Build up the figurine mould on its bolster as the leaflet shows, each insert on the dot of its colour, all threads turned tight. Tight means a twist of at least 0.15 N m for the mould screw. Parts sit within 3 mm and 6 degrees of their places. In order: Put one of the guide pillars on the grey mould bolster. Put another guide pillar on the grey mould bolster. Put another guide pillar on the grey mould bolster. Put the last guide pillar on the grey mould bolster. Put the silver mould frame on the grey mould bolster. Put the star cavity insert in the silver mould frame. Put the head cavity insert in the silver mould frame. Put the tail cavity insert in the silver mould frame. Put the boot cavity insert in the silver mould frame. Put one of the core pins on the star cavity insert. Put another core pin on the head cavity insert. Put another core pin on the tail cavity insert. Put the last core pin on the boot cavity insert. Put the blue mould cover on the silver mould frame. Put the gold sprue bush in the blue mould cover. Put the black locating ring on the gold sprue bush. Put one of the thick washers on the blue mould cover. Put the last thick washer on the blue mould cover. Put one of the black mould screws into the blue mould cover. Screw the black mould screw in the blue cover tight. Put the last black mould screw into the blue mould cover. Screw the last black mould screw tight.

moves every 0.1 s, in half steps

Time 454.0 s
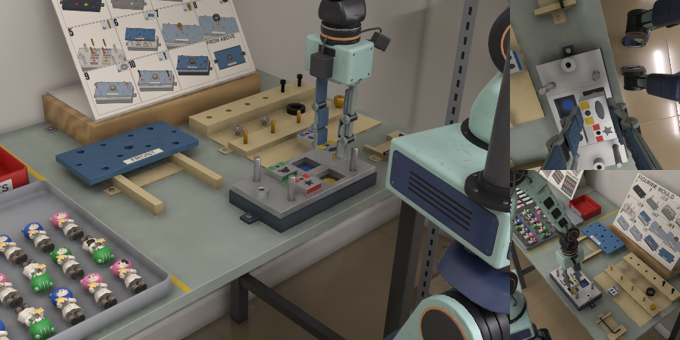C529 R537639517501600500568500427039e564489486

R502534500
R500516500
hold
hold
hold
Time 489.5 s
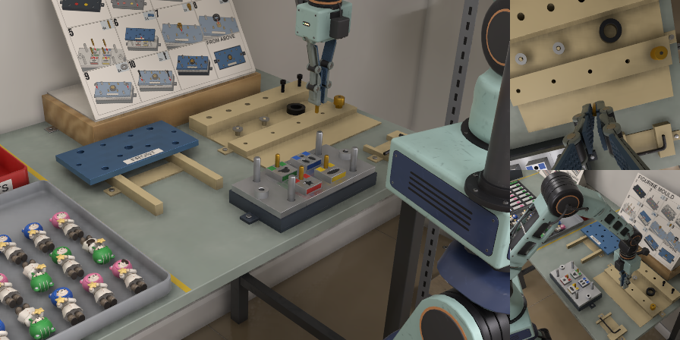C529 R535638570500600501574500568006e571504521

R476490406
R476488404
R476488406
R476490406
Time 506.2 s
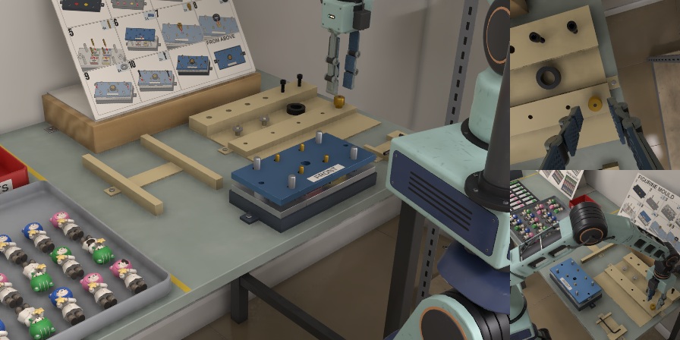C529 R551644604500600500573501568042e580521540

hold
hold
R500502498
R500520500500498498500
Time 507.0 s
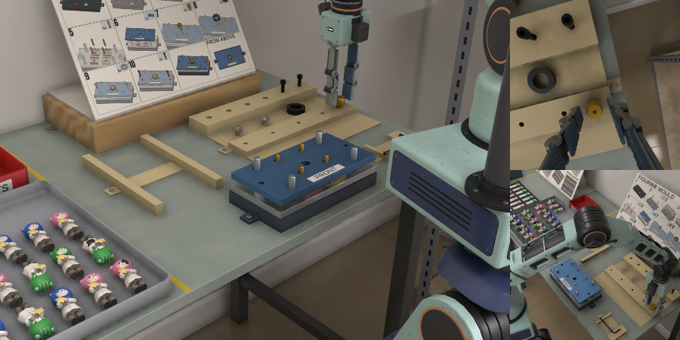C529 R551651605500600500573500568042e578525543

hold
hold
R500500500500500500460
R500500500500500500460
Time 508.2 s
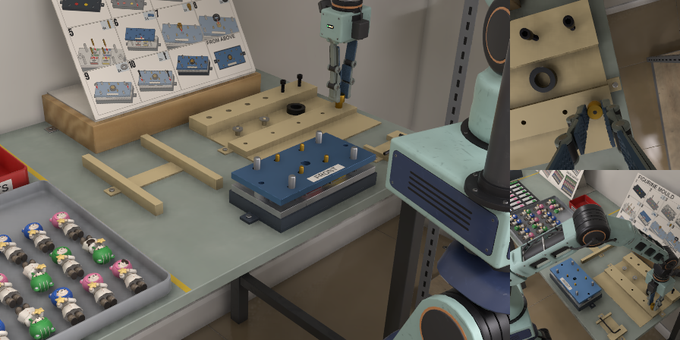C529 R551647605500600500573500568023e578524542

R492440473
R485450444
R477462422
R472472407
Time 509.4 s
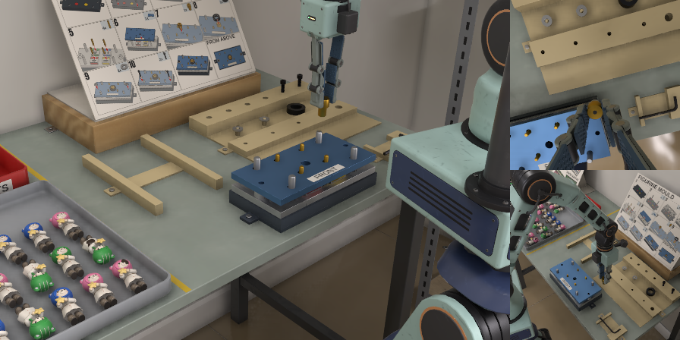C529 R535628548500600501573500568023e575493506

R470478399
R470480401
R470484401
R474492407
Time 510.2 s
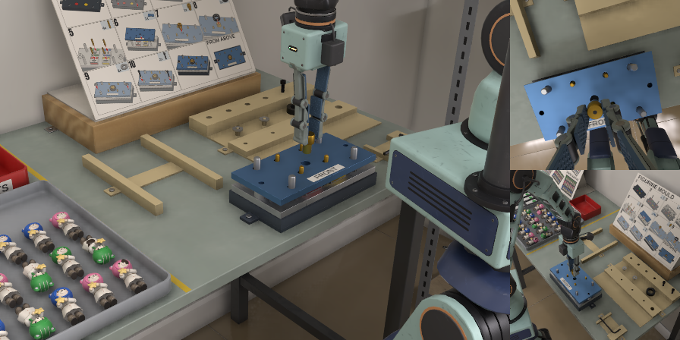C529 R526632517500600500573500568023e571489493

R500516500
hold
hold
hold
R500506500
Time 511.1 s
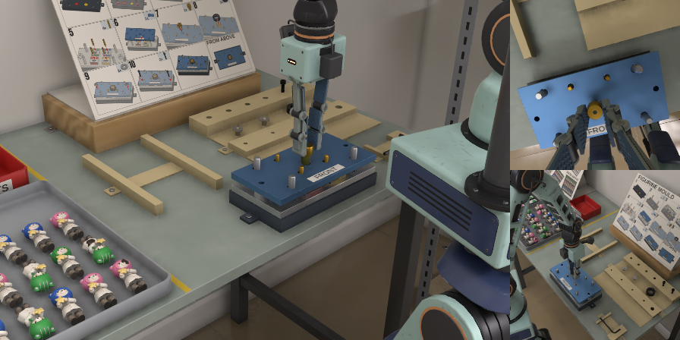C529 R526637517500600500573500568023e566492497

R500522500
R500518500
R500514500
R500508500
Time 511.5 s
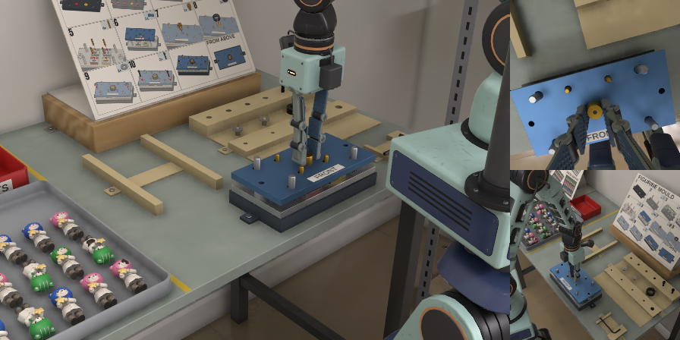C529 R526642517500600500573500568023e563494499

hold
hold
R500502500500500500510
hold
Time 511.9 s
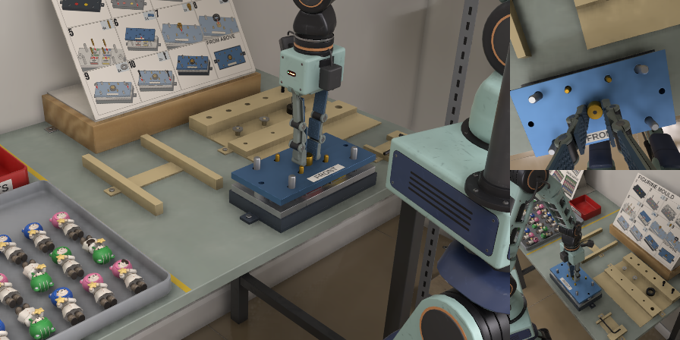C529 R526642517500600500573500568023e563494499

hold
hold
R500490500
R500472500
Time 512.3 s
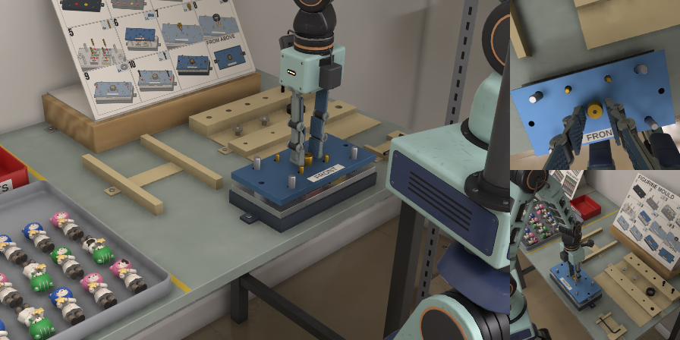C529 R526640517500600500573500568033e564494499

R501456512500500500523
R501448536
R500462566
R500496590
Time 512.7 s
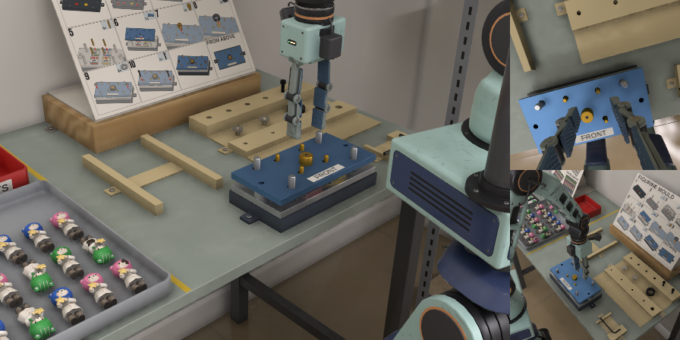C529 R526631525500600501573500568050e570491497

R501518606
R501522610
R503522609
R503522609e500540568
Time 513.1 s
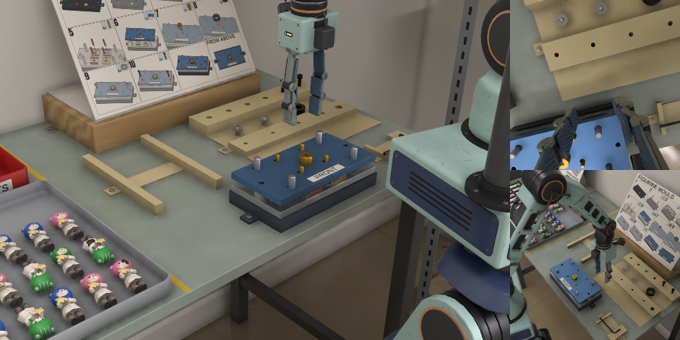C529 R526636551500600499573500568056e568498511

R503522609
R503522611
R501522608
R501520608
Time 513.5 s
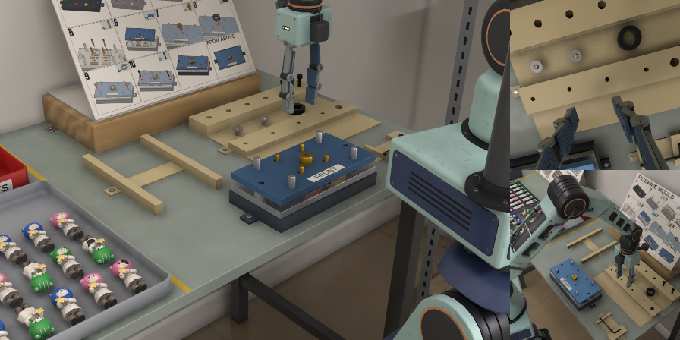C529 R527641575500600499573500568056e568509526

R503520609
R501522608
R501522602
R500522590
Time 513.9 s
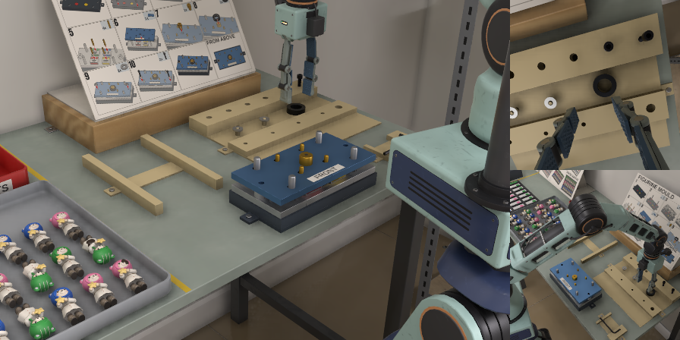C529 R527645596500600499573501568056e568523538

R501522564
R499526532
R499522512
R498512502
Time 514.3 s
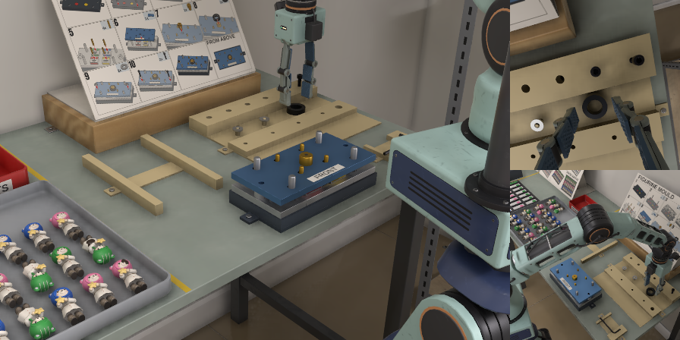C529 R527650605500600499573501568056e567532543

hold
hold
hold
R500516500
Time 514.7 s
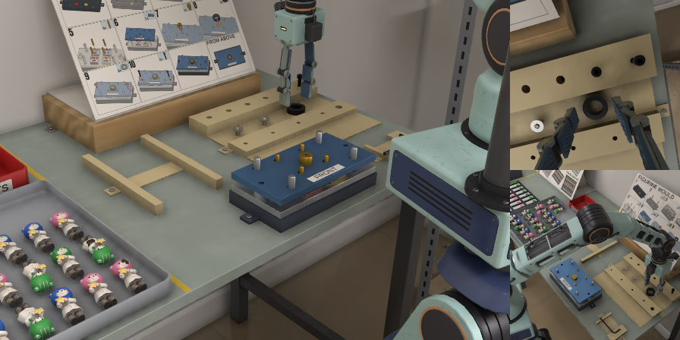C529 R527651605500600500573500568056e567532543

R500528500500502500500
R500526500
R500514500
hold
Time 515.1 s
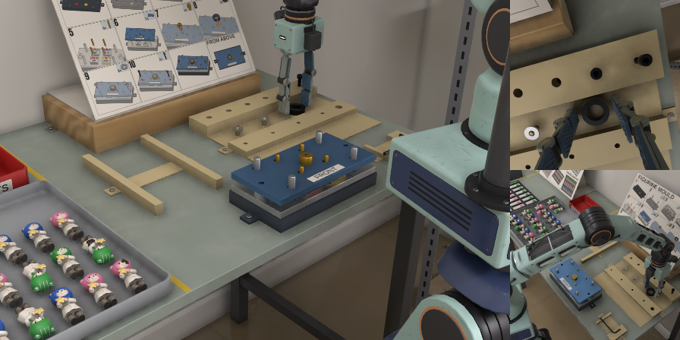C529 R527655605500600500574500567056e566535545

R500502500
R500500500500500500460
R500500500500500500460
R500500500500500500460
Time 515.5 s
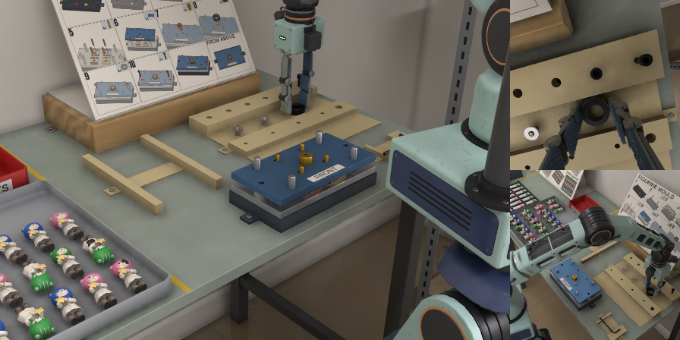C529 R527656605500600500574500567042e566535545

R500500500500500500460
R500500500500500500490
R500500500500500500490
R500500500500500500490
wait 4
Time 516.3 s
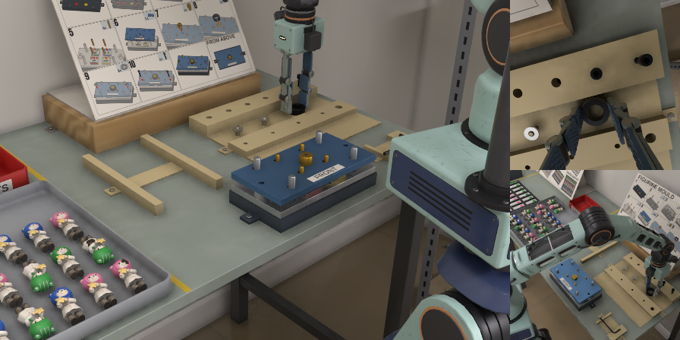C529 R527656605500600500574500567041e566535545

R500486500
R500470496
R498458476
R498454450
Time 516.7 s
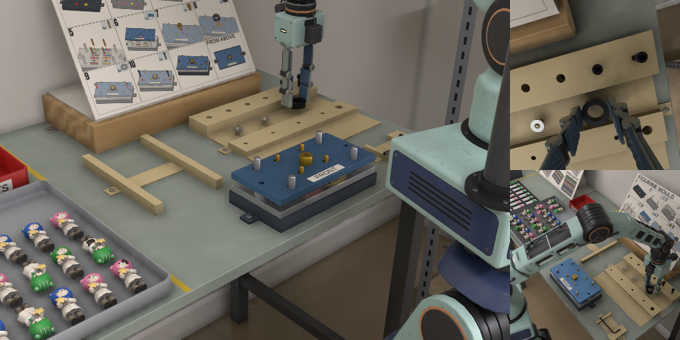C529 R527650603500600500574500567041e567530542

R498460426
R500470410
R498474402
R498474402
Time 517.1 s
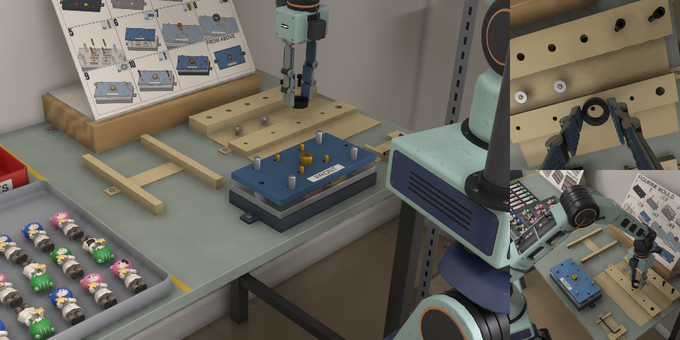C529 R526644587500600501574500567041e567515531

R498476402
R498476402
R498476403
R496476403
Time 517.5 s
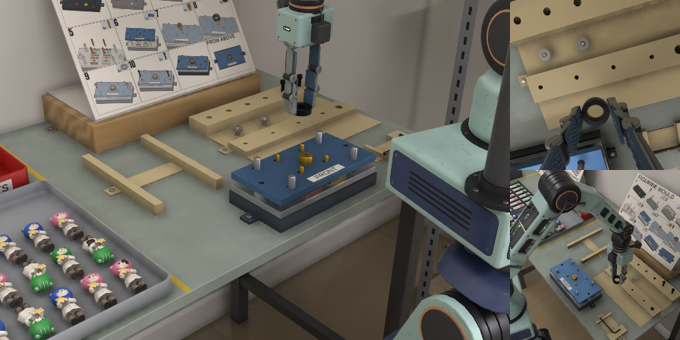C529 R526638563500600501574500568041e568503519

R496476403
R498476402
R498476402
R498476403
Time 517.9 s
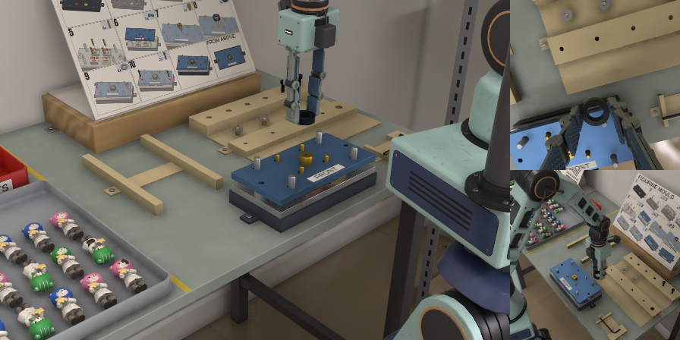C529 R526633541500600501574499568041e569494505

R498476403
R498480407
R499498424
R499518442
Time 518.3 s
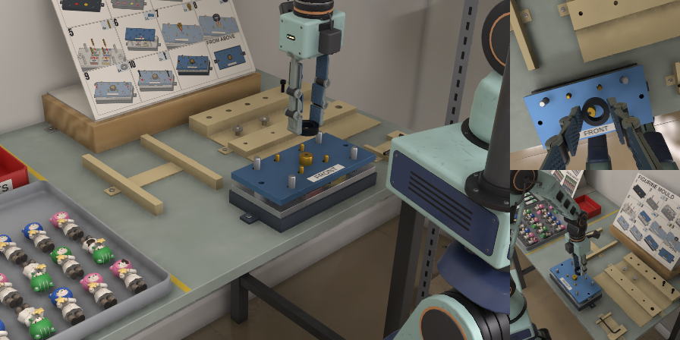C529 R526629522500600501574499567041e571489493

R499528470
R499526490
R500514498
R500504500
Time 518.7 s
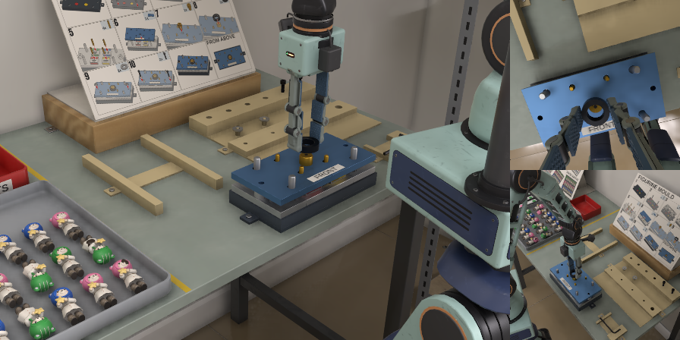C529 R526634518500600500574500567041e568491495

hold
hold
hold
R500506500
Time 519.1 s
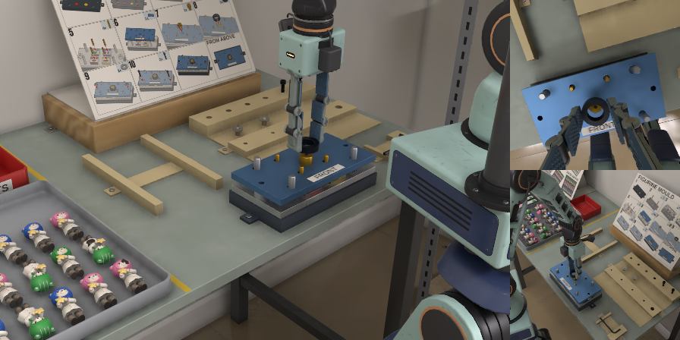C529 R526634518500600500574500568041e568491495

R498516500
R498520500
R500520500
R502518500
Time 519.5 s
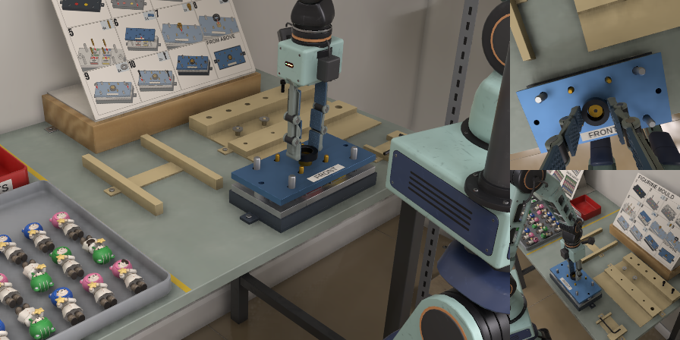C529 R526639518500600500574500568041e565492497

R502516500
R500514500
R500512500
R500506500
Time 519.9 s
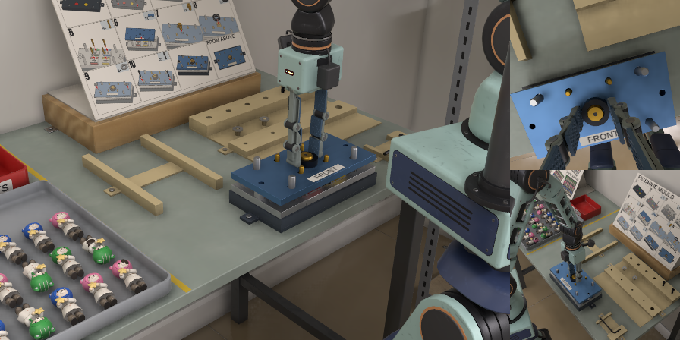C529 R526641518500600500574500568041e563494499

hold
hold
R500504500500500500510
R500504500500500500508
hold
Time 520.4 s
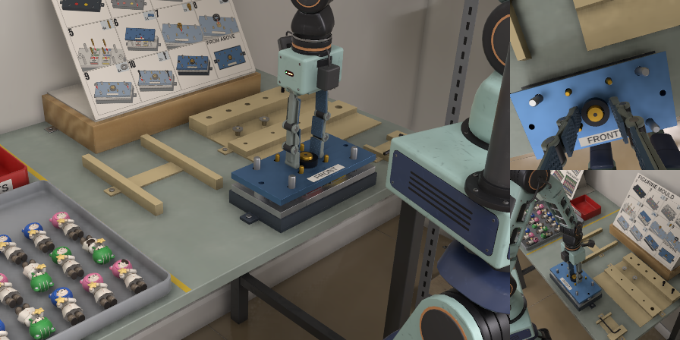C529 R526642518500600500574500568048e563494499

hold
R500490500
R500476500
R493468515500500500487
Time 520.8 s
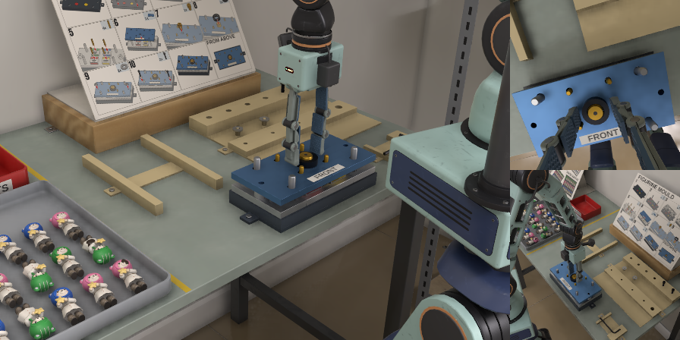C529 R526639518500600500574500567049e564493498

R476472542e517500515
R464486569e501516538
R454502588e482530551
R450512594
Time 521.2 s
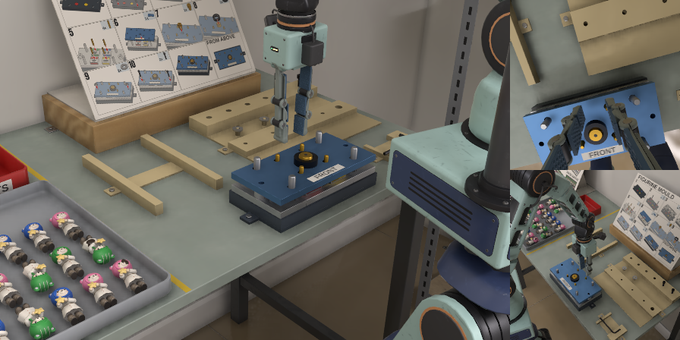C529 R518636531500600500574500568036e564496505

R450514596
R449514598
R450514596
R450514596
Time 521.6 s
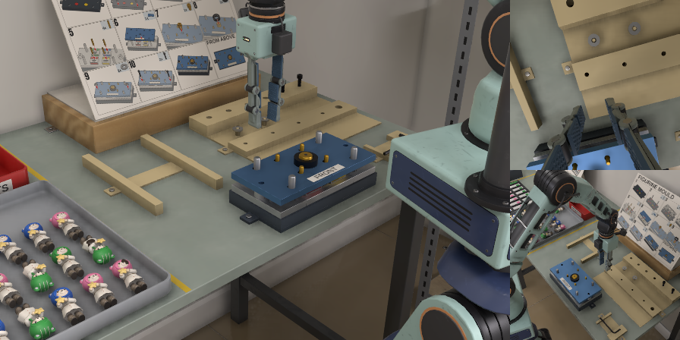C529 R507639552501600499574500567036e558507517

R450514596
R454522588
R464536569502498502500
R476540544
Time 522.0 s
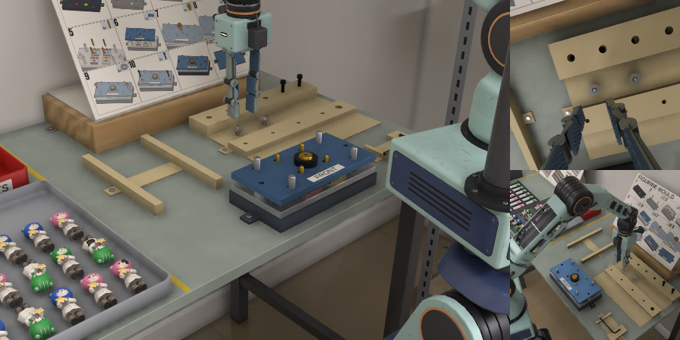C529 R497644571501600499573500568036e552521528

R488536521
R496524506
R498510500
hold
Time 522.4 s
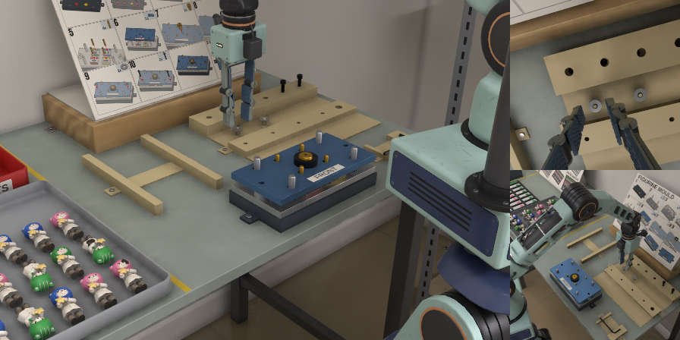C529 R496650573500600500573500568036e550526530

hold
hold
R500514500500502500500
R500524500
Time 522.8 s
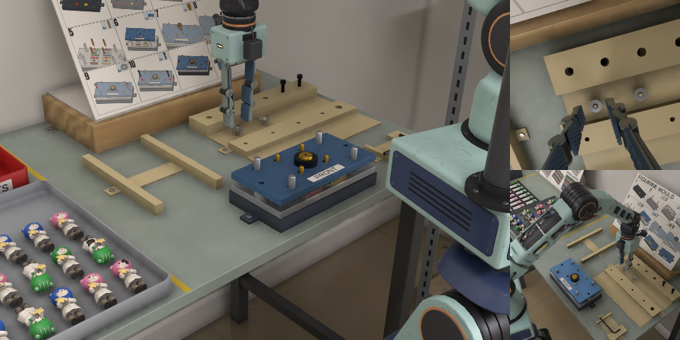C529 R496651573500600500574500568036e549526530

R500522500
R500512500
hold
R500502500
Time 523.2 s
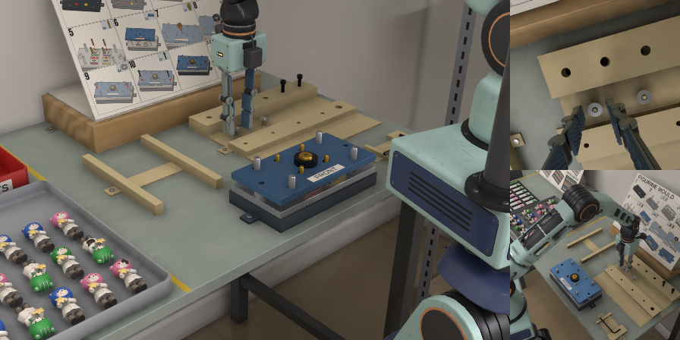C529 R496654573500600500574500567036e548528531

R500500500500500500464
R500500500
hold
hold
